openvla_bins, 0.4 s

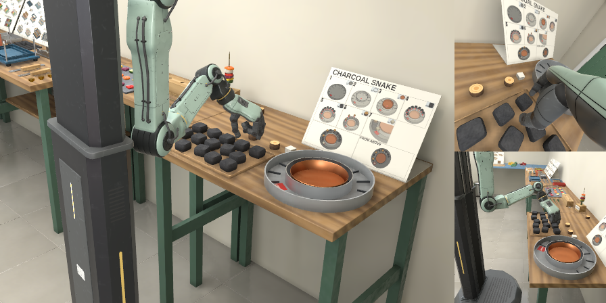R 73 -59 1874, 3 79 62, 98 8 -15, 33, tips 20 20 148, 20 92 150, 8 53 89, -13 48 80. Base. Camera 836, 3 -90 -43

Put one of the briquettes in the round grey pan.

62 123 136 141 161 140 72 128 128 128 128 128 128 128 128 128 128 128 128 128 128 128
